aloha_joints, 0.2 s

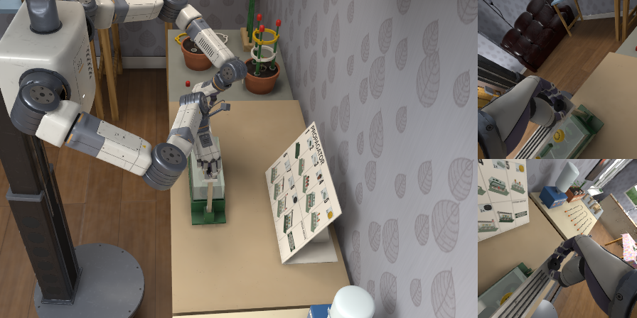R joints 63 6 -93 88 42 -114 143, 489 -16 1038, 0 0 -100, 46 -89 0, 21, tips 15 29 124, 24 65 125, 6 65 125, -10 43 56, -22 42 51. L joints 74 44 -100 85 98 -100 -151, 446 294 1036, 0 0 -100, 97 -23 0, 21, tips 15 -29 124, 24 -64 125, 6 -65 125, -10 -43 56, -22 -42 51. Torso joints 930. Camera 522 -1214 2295, 3 71 -71, 100 2 7
[1.289, 0.764, -1.748, 1.477, 1.708, -1.752, -2.635, 0.22, 0.015, -0.029, 0.124, 0.024, -0.064, 0.125, 0.006, -0.065, 0.125, -0.010, -0.043, 0.056, -0.022, -0.042, 0.051, 1.104, 0.110, -1.618, 1.532, 0.730, -1.995, 2.494, 0.22, 0.015, 0.029, 0.124, 0.024, 0.065, 0.125, 0.006, 0.065, 0.125, -0.010, 0.043, 0.056, -0.022, 0.042, 0.051, 0.930]

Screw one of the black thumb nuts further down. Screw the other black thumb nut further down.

[1.296, 0.789, -1.727, 1.489, 1.748, -1.753, -2.570, 0.08, 0.015, -0.030, 0.124, 0.024, -0.064, 0.125, 0.006, -0.065, 0.124, -0.010, -0.042, 0.056, -0.022, -0.042, 0.051, 1.157, 0.128, -1.664, 1.589, 0.762, -1.965, 2.471, 0.08, 0.015, 0.030, 0.124, 0.024, 0.065, 0.125, 0.006, 0.065, 0.124, -0.010, 0.043, 0.056, -0.022, 0.042, 0.051, 0.929]
